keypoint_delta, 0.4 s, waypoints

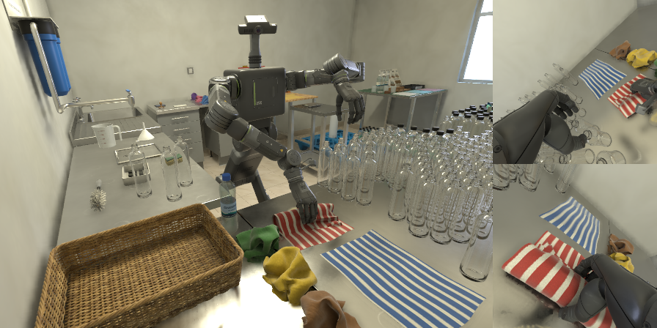R 204 570 849, -1 100 2, 43 2 -90, 57, tips 16 1 124, 20 73 126, 4 72 126, -13 70 122, -28 88 110. L 377 242 1014, 0 100 0, -38 0 93, 45, tips 15 -17 124, 21 -77 125, 4 -77 125, -13 -77 121, -28 -79 110. Base. Camera 604, -2 38 93, 100 4 0

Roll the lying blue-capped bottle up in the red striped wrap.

R484500531532510436518481465t500531498i500486497m500491498r501496499l500501500 L500500500t500500500i500500500m500500500r500500500l500500500 B500500500
